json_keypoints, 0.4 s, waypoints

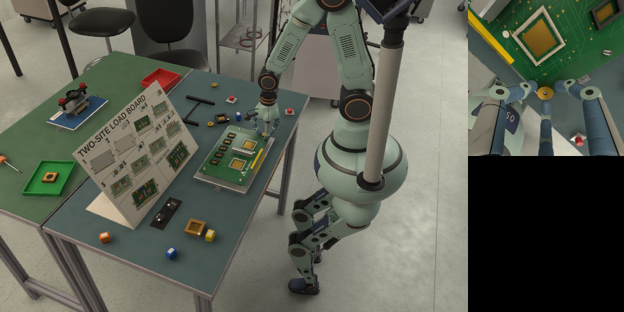R 275 -9 48, 0 0 -100, 23 -97 0, 34, tips 0 -25 146, 21 12 147, -22 13 146. Base. Camera 160 1122 987, 15 -71 -68, -98 -21 1
{"arm": {"points": [275.4, -8.3, 168.5, 269.2, 17.7, 48.4, 281.7, -34.8, 48.5], "thumb": [0.0, -25.0, 146.4], "index": [21.4, 12.5, 146.5], "middle": [-21.8, 12.5, 146.1]}, "base": [0.0, 0.0, 0.000]}

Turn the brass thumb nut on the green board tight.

{"arm": {"points": [275.2, -8.4, 168.5, 252.0, 0.8, 48.4, 298.9, -17.9, 48.5], "thumb": [0.0, -22.0, 146.4], "index": [18.4, 10.5, 146.5], "middle": [-19.8, 11.5, 146.1]}}
